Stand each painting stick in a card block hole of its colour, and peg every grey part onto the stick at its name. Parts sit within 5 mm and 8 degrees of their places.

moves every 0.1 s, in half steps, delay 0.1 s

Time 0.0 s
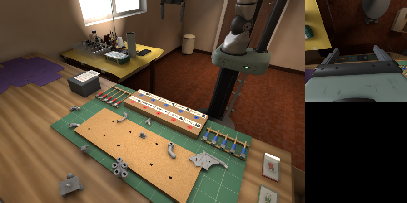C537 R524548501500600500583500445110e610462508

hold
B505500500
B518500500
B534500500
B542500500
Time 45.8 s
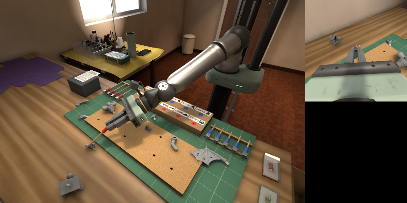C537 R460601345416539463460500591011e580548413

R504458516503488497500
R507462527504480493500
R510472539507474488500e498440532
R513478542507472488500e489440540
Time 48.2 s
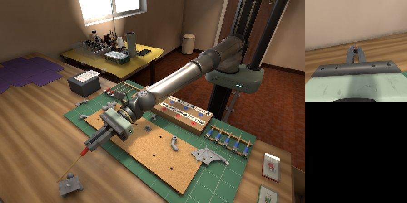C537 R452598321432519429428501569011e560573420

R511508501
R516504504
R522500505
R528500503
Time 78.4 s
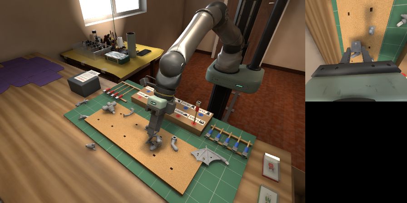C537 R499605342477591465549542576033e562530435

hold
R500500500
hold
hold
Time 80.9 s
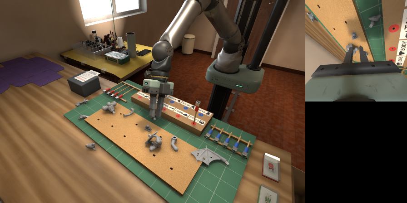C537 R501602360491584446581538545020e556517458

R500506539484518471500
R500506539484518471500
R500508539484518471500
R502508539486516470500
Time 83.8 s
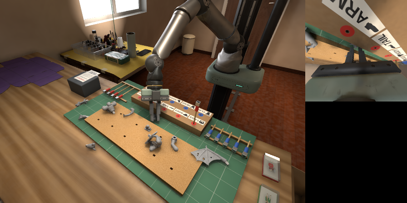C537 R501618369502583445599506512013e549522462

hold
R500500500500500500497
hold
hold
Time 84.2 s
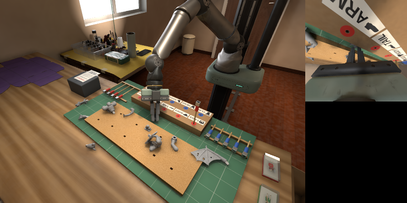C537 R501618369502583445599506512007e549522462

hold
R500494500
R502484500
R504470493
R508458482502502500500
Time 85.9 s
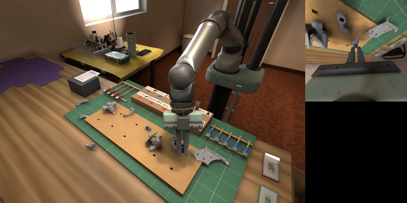C537 R522607320505585448599491494007e565537428

R503526487
R501516496
hold
hold
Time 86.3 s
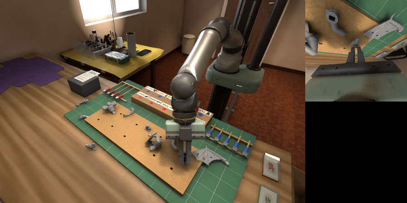C537 R524612318504585448599491493007e566542424

hold
R500504500500498498500
R500508500497496497500
R500508500497496495500
R500506498497496495500
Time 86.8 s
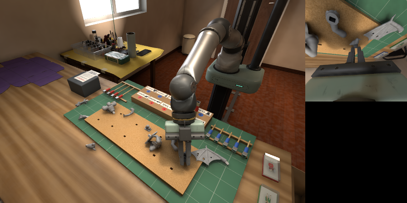C537 R524613318506585447599489494007e565543425

hold
R500502500500500500511
hold
R500500500
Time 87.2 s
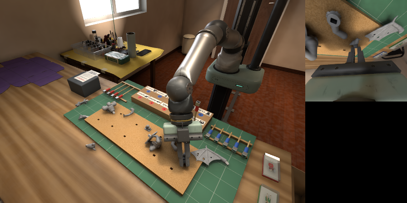C537 R523614317509584446599487496015e563545425

hold
hold
R499496502
R500490506
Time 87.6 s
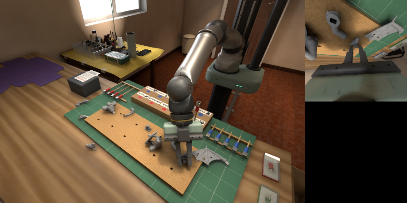C537 R523614317509584446599487496018e563545425

R499480513
R498474517
R498476515
R498486509
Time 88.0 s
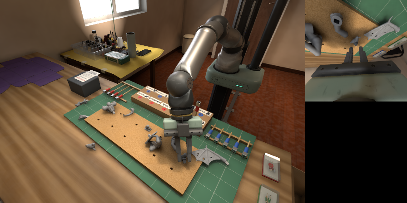C537 R523610320508584446599487496018e563540427

R499494504
R499498502
hold
hold
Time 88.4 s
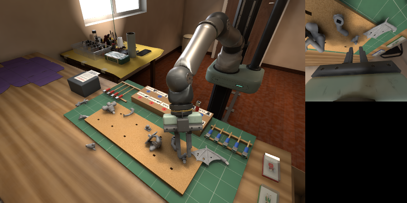C537 R523608321509584446599487496018e563538428

R492494508502504500513
R478482518502508501500
R458468531503514503500
R443460543505522503500
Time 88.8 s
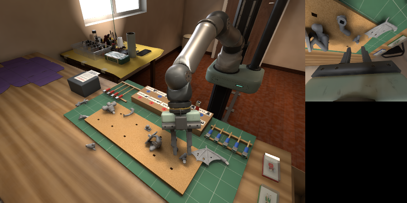C537 R521606323507584447599488493031e563537429

R431458555505526503500
R426458560503528505500
R423462561504530507500
R423468561504530507500
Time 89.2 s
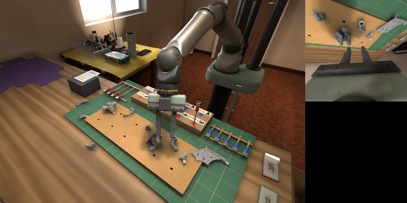C537 R506597335494586449596491474031e563529435

R419476564503530505500
R416478567503530505500
R418484566502530508500
R419488564500532508500
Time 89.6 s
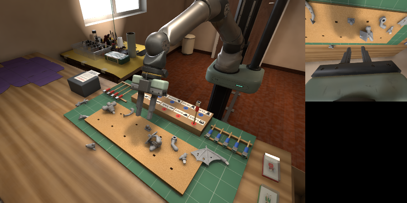C537 R488591349479587455588496453031e562525440

R416494567498532509500
R414500567498532509500
R416504569498532509500
R420508566496530509500
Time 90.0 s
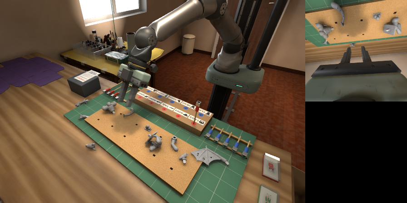C537 R470590364464585461574501433031e561524443

R420516566496530509500
R420520566497530511500
R419524564495528512500
R421528563492528510500
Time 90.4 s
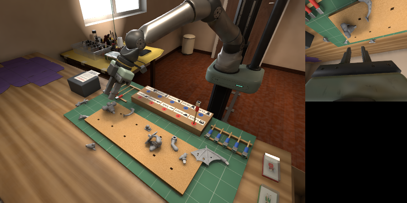C537 R452593379449580469556503417031e557527444

R421534563492528510500
R425538562493526512500
R428544559493526512500
R433548554492524510500
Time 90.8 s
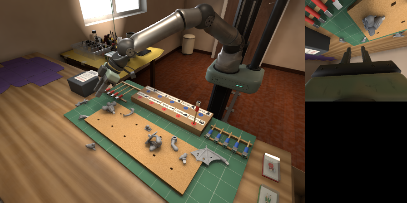C537 R435600393437574476538502407031e551534445

R442546539494518508500
R454538528496512507500
R472526511
R486514501
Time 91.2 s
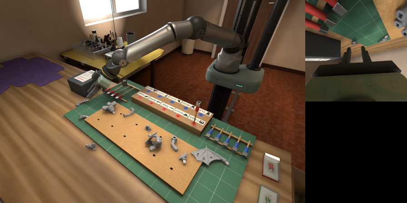C537 R422610402430569482524500403031e545546445

R494506500
hold
hold
hold
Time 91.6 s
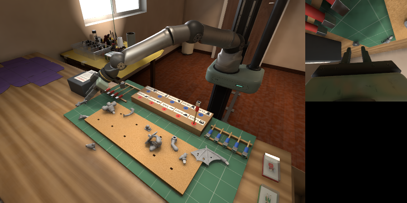C537 R420612402429569482524500403031e543549445

R495504497
R487512497
R481520497500502500500
R478522493
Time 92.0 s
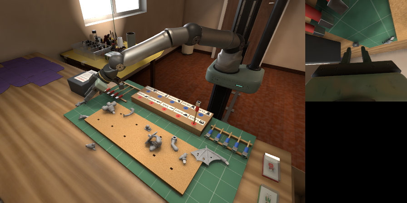C537 R418613402429569483524500403031e542552445

R482518494
R487512499
R494504500
hold
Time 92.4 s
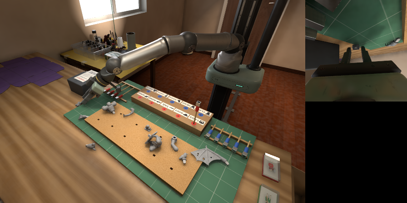C537 R415616401429569483523500403031e539561446

hold
R500498498500500500497
hold
R500500500500500500497
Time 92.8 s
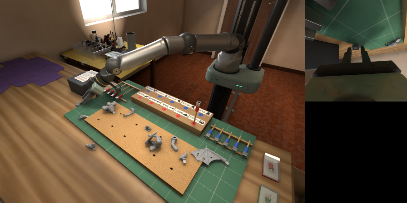C537 R415617401429569483523500403028e538563447

hold
R502500500500500500497
hold
R500500500500500500497
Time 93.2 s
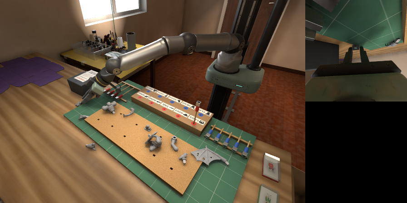C537 R415617401429569483523500403022e538562447

hold
R500500500500500500497
hold
hold
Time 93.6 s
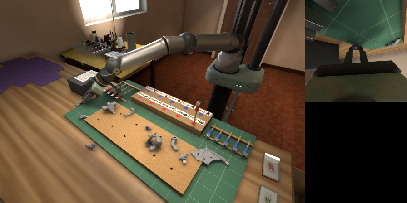C537 R415617401429569483523500403019e538562447

hold
R500494500500500500496
R500486500500500500508
R505472497
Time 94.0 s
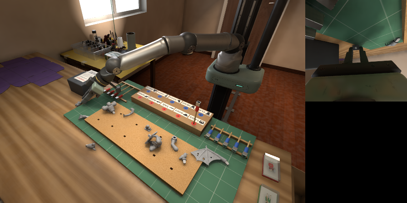C537 R415616401429569483523500403019e538562447

R516460490500498498500
R537456476499498494500
R557458465498498492500
R573466455498498492500
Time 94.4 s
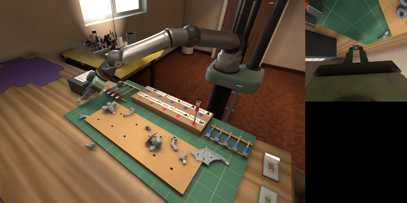C537 R420607397431570482524498403019e541554445

R582472448496496493500e558428469
R585478445496494493500e557436473
R587480445496492493500e554442478
R587486445496492493500
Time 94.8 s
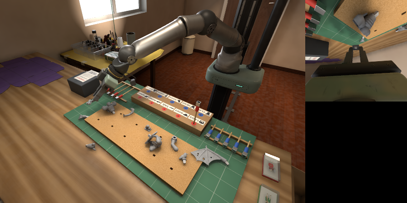C537 R439601386436573477528494404019e553538439

R589490442496492493500
R587494443496490493500
R587498443497490495500
R587504445499490494500
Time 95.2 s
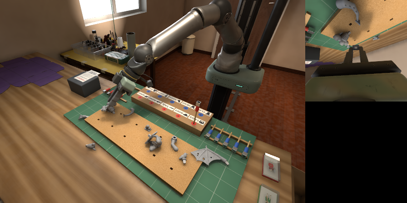C537 R458599373441575470534490407019e565527435

R587508443499488494500
R580514449499488496500
R569522456499490496500
R548526469500492498500
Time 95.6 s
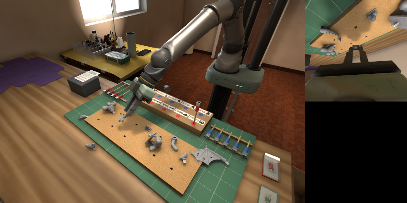C537 R476602361446577465541487410019e574522432

R527528483
R513522493
R503514497
R498506500
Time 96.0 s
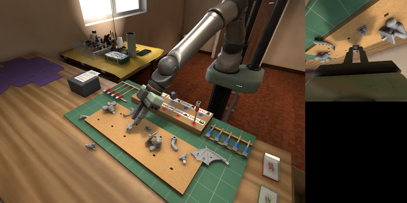C537 R481607358448577463544487411019e576523430

hold
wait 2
R500504500
R500508500
R500510500498498500500
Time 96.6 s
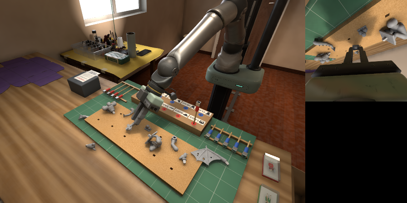C537 R481608358448577463543487411019e576523430

R500508500
hold
R500502500500500500511
hold
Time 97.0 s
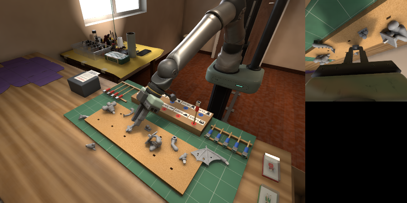C537 R481609358448576462544486411019e575523430

hold
hold
R500498500
R503494503
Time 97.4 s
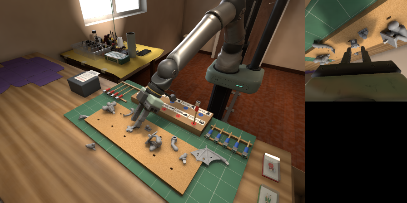C537 R481609358448576462544486411030e575524430

R508488506
R515480511
R517472512
R515476511
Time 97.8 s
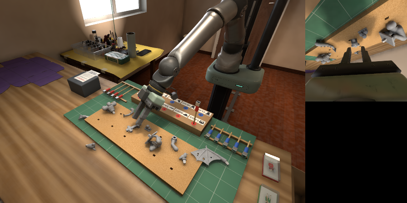C537 R483607359448576462544486411030e577521431

R510484508
R505494505
hold
hold
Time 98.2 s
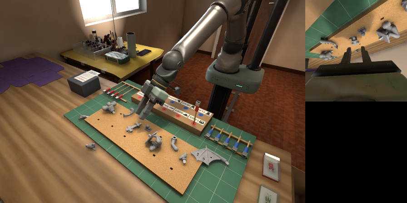C537 R485603361448576462544486411030e579517433

R494502510503498497497
R485502522509494494496
R470504543514488490497
R461508557519482487500
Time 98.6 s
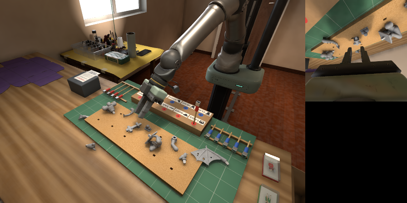C537 R484603363450579463546488412026e577517435

R452508570523480484500
R452508572522478482500
R450508572520478482500
R451508574520478482500
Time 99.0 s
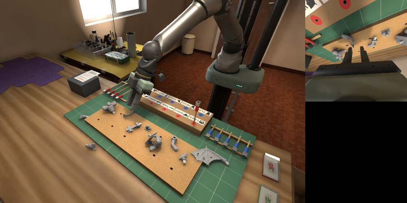C537 R474605377465589471558496418024e564520443

R453508574520476481500
R450508572519476479500
R450510572517476479500
R455510567516478482500
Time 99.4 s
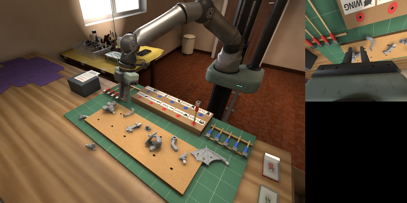C537 R464607394483596480571498429024e550530450

R462514555513482484500
R474520537509486487500
R486518520
R495512505502498500500
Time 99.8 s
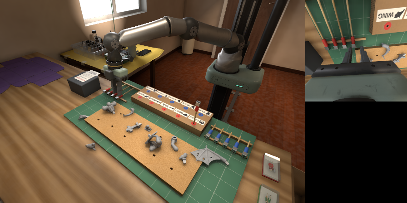C537 R456610406498599488580495440024e538550453

R498506500
R498504500500500500500
hold
hold
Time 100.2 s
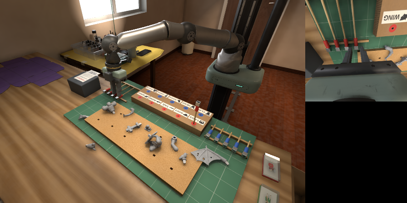C537 R455612407498599489580495441024e537552453

R501506498502500500500
R501516498504500501500
R501526496504500501500
R501528496502500501500
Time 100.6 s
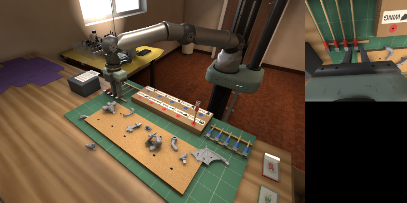C537 R455613407498599490580496441024e537553453

R500522498502500501500
R500512500
hold
hold
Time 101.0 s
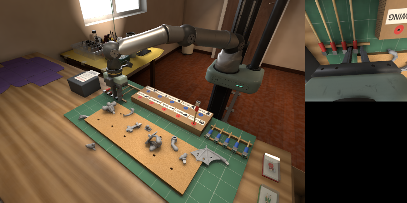C537 R455618406497600492580497441024e537555452

hold
R500500500500500500476
hold
hold
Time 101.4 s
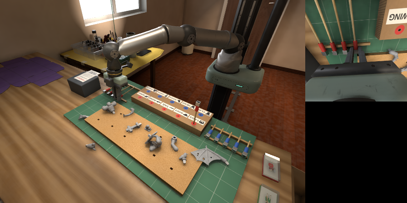C537 R455618406497600492580497441013e537555452

hold
hold
hold
R500494500
R502484500
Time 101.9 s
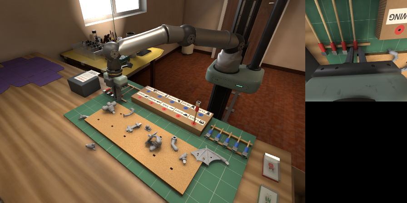C537 R455618406497600492580497441013e537555452

R510466498499502504500
R519452495500502508500
R532444488500502516500
R542448479498504525500
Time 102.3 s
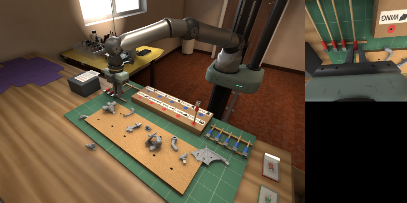C537 R457611406494599492580500440013e541545452

R549450475496502532500
R549458475492500533500
R547466474488498534500
R547466474486496533500
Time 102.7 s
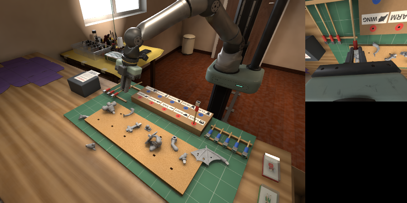C537 R467601400472595488577515439013e559519451

R545468474485494531500
R543470475483492531500
R543472473479490530500
R543472473478490528500
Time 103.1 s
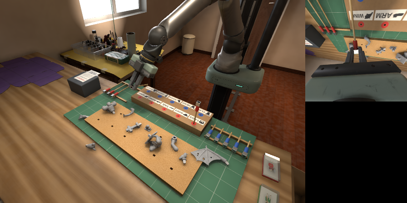C537 R477594395450583476575527439013e574505453

R541472473478488526500
R543474473475486525500
R543476475472486521500
R543476473472486519500
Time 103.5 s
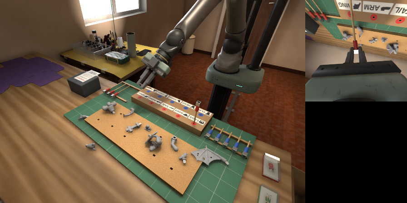C537 R486587389438566457574532441013e584498457

R543476473472484519500
R543478473471482518500
R545478474472482513500
R545480474472480511500
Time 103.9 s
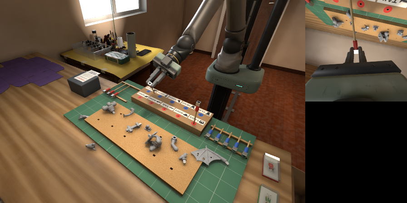C537 R496582383436545438576531443013e584495463

R546482476471478507500
R544484477470476505500
R542486477472476503500
R542488479473474499500
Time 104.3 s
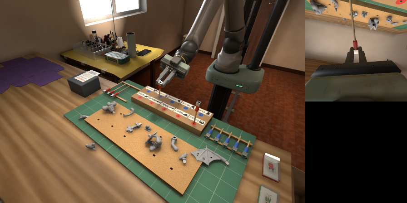C537 R506578377445526421583524450013e581495467

R541488481472474497500
R539488482474474496500
R537492482476472494500
R537492484477472491500
